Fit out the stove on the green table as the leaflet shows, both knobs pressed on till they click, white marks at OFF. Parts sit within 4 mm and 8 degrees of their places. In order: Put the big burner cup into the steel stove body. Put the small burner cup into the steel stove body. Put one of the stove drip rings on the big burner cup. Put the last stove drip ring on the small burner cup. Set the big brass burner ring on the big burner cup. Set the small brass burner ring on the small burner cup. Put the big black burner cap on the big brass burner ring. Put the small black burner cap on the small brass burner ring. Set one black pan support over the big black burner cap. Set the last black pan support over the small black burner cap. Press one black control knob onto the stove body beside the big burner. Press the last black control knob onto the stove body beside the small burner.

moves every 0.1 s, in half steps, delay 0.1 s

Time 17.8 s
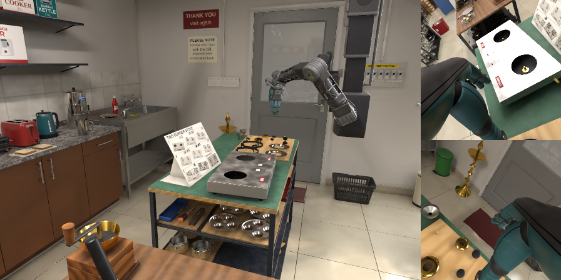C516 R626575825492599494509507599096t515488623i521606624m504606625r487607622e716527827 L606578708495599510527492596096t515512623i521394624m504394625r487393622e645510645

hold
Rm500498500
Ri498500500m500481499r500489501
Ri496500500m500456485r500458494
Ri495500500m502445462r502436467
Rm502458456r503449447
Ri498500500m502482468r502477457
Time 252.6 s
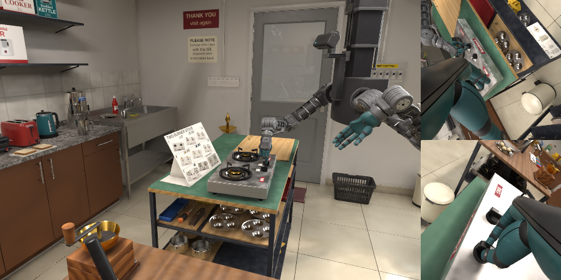C516 R582634625499600498464498407001t515534624i516555625m507545563r490543556e639601723 L633577503430564469506462408096t515512623i521394624m504394625r487393622e730580532

R504520502
R503510503
R501502503
R502494501
R502492501
R500494500
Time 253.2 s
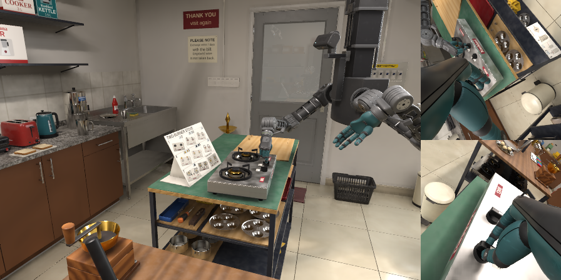C516 R582633625499600498464498407000t515535624i516556625m507545563r490543556e639601723 L633576503430564469506462408096t515512623i521394624m504394625r487393622e730580532

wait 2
R500498500t501508498i501491497
R500502500t500501500i500499500
Rt500498500i500502500
R500500500t500496500i499504500
R500490500t500492500i499509500m500500502r500499502
R497476501i499509500m500497504r500499505
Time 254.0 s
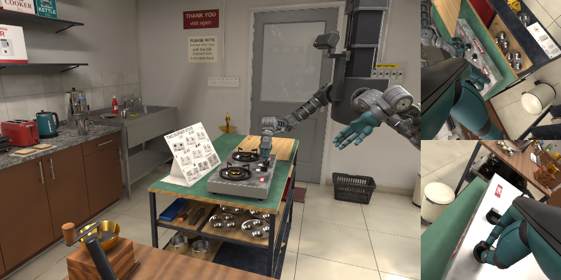C516 R582633625499600498464498407008t514531625i515561625m507545563r490543556e639601723 L633576503430564469506462408096t515512623i521394624m504394625r487393622e730580532

R489466504i500506500m500499507r500499505
R482462507t501499500i500502500m500500504r500499505
R471462511m500500503r500499505
R463464515m500500502r500499505
R468472514
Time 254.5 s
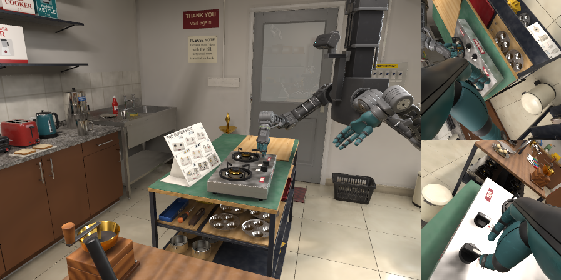C516 R578624627499600498464498407014t515526625i515568625m507543569r490541564e636597723 L633576503430564469506462408096t515512623i521394624m504394625r487393622e730580532

R476480509m500500502
R489490504m500500502
Rm500500502
R500500500m500500502
hold
R500498500m499501502
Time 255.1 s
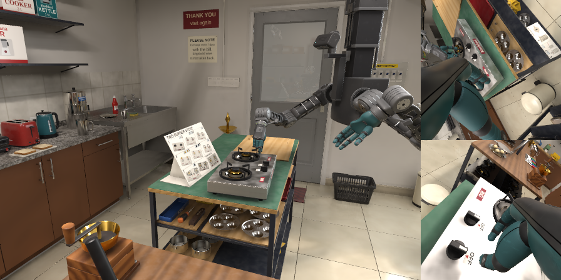C516 R574620629499600498464498407014t515526625i515568625m507543573r490540566e634594722 L633576503430564469506462408096t515512623i521394624m504394625r487393622e730580532

R507488505
R515476511
R527466523498500504500
R540458533496500505500
R555454544492500509500
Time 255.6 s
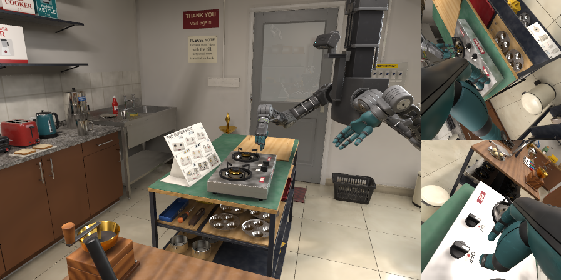C516 R579613633497600496464496407014t515526625i515568625m506543574r490540566e635595729 L633576503430564469506462408096t515512623i521394624m504394625r487393622e730580532

R565458550487500514500
R572466555485500520500
R576476557482500521500
R568482554482500521500
R559484545486500518500
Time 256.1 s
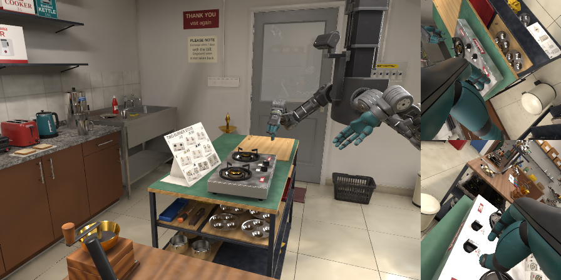C516 R595605645481597484466478408014t515526625i515568626m506543574r490540566e643603746 L633576503430564469506462408096t515512623i521394624m504394625r487393622e730580532

R542488533490498513500
R528492521494498508500
R515496511
R505500504499500502500
R500500500
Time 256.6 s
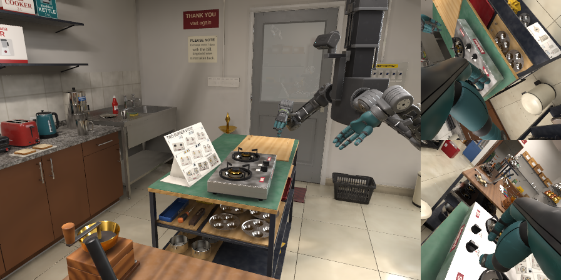C516 R603603652472593478469469410014t515526625i515568626m506543574r490540566e653607758 L633576503430564469506462408096t515512623i521394624m504394625r487393622e730580532

hold
hold
hold
hold
hold
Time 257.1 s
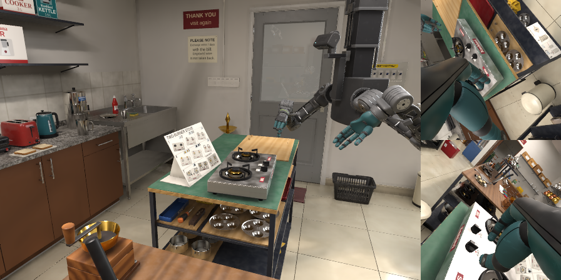C516 R603603652472593478469469410014t515526625i515568626m506543574r490540566e653607758 L633576503430564469506462408096t515512623i521394624m504394625r487393622e730580532

hold
hold
hold
hold
hold
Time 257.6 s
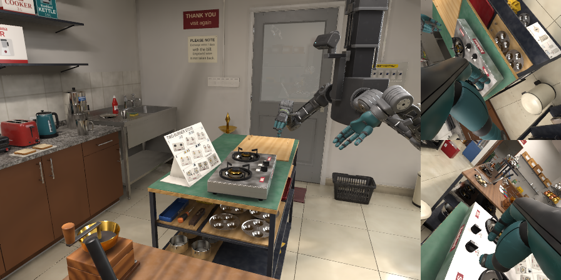C516 R603603652472593478469469410014t515526625i515568626m506543574r490540566e653607758 L633576503430564469506462408096t515512623i521394624m504394625r487393622e730580532

done
